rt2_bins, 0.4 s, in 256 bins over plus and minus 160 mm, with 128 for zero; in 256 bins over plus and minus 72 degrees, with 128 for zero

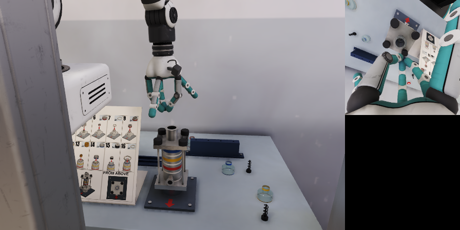R 399 -184 285, -4 -4 -100, 45 89 -5, 6, tips 0 -10 146, 113 -36 129, 7 8 147, -7 9 147, -113 -37 129. Base. Camera -326 -287 520, 94 11 -34, 11 -99 -1

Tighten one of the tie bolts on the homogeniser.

0 136 136 127 132 131 215 247 128 128 128 128 128 128 128 128 128 128 128 128 128 128 128 128 128 128
